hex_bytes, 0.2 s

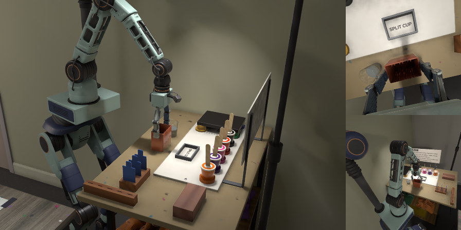R -35 687 1363, 0 100 0, -37 0 -93, 95. Base. Camera 775, 1 41 91, 100 -2 0

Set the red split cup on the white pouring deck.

8A08206EA80080080E5FE800800800
